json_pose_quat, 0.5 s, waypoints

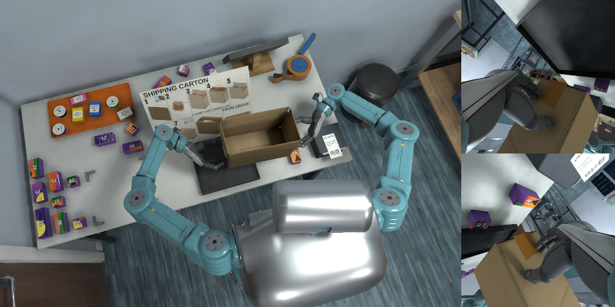R 422 -120 975, -2 100 -1, -87 -2 -50, 52, tips 15 13 124, 21 81 125, 4 80 125. L 419 155 976, 1 -100 0, 87 1 50, 52, tips 15 -13 124, 22 -80 125, 4 -81 125. Base. Camera 21 203 2226, 29 -6 -96, -24 -97 -1
{"right": {"position": [0.422, -0.120, 0.975], "rotation": [0.608, -0.617, 0.349, 0.357], "gripper": 0.052, "thumb": [0.015, 0.013, 0.124], "index": [0.021, 0.081, 0.125], "middle": [0.004, 0.080, 0.125]}, "left": {"position": [0.419, 0.155, 0.976], "rotation": [0.612, 0.611, 0.359, -0.351], "gripper": 0.052, "thumb": [0.015, -0.013, 0.124], "index": [0.022, -0.080, 0.125], "middle": [0.004, -0.081, 0.125]}, "base": [0.000, 0.000, 0.000]}

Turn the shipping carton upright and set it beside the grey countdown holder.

{"right": {"position": [0.421, -0.114, 0.978], "rotation": [0.611, -0.614, 0.348, 0.358], "thumb": [0.015, 0.014, 0.124], "index": [0.021, 0.079, 0.125], "middle": [0.003, 0.082, 0.126]}, "left": {"position": [0.418, 0.150, 0.976], "rotation": [0.614, 0.610, 0.358, -0.348], "gripper": 0.056, "thumb": [0.014, -0.011, 0.124], "index": [0.021, -0.081, 0.125], "middle": [0.004, -0.085, 0.126]}, "base": [-0.001, 0.006, 0.000]}
